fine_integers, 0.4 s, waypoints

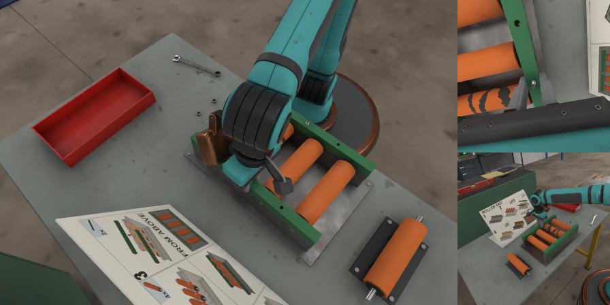R 613 300 87, 0 0 -100, 98 22 0, 21. Camera 784 497 650, -27 -43 -86, -83 55 -2
61311,30033,8695,19610,24527,-17,2145

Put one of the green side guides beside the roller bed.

61246,30040,11262,19608,24522,6,0
